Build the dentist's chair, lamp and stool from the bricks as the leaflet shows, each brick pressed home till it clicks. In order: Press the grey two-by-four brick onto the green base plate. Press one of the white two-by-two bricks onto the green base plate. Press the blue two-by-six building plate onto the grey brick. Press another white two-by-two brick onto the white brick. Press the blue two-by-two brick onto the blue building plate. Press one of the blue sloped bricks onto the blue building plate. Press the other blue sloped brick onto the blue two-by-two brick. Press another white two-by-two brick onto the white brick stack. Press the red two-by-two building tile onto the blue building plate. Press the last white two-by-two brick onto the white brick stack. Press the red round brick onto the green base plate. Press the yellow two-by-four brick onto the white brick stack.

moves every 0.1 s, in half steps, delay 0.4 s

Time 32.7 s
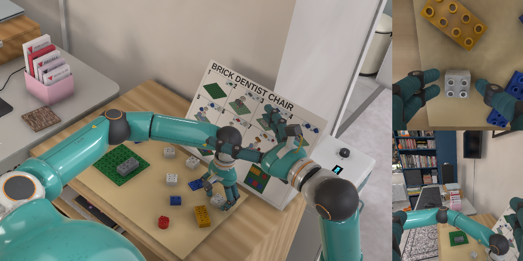C542 R540659430439506579579497561126t500425646i512574647m488574647e595728388 L544777485500600501427500568044t500531645i512470647m488470647e469718488

Lt500473487i500520492m500520492
L498488501t500473487i500521492m500521492
L496464502i500522492m500522492
L480452509t500474488
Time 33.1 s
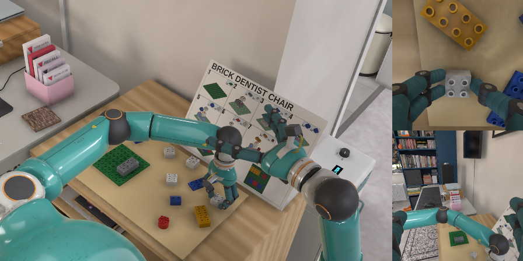C542 R540659430439506579579497561126t500425646i512574647m488574647e595728388 L544777485500600501427500568028t500523645i512478646m488478646e469717488

L449458519
L421472529
L406488535
L400496536e405490533
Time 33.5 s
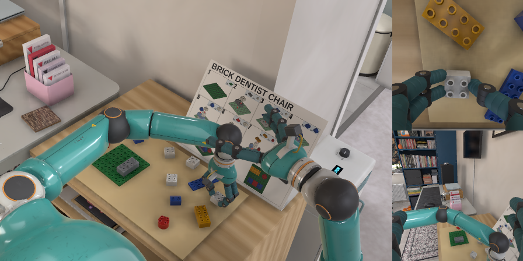C542 R540659430439506579579497561126t500425646i512574647m488574647e595728388 L543772485500600501427500568025t500521644i512479646m488479646e467714490

L400498536e401488527
R500500500 L401498537
L399498538499498503500
L401498537
